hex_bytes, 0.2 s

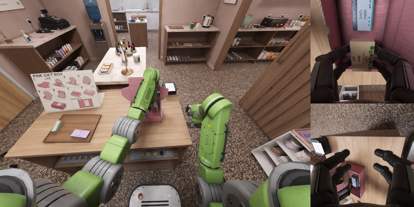R 205 487 351, -1 88 47, 3 47 -88, 52, tips 19 -34 147, 18 34 146, -18 34 146, -18 -35 147. L -20 561 499, 0 100 0, -2 0 100, 42, tips 18 29 146, 18 -30 146, -18 -29 146, -18 29 146. Base. Camera 661, 0 73 68, 100 0 0

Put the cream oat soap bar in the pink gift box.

800800800800800800965800800800800800800800800800800800800800803988800800800C82800800800800800800800800800800800800800800800
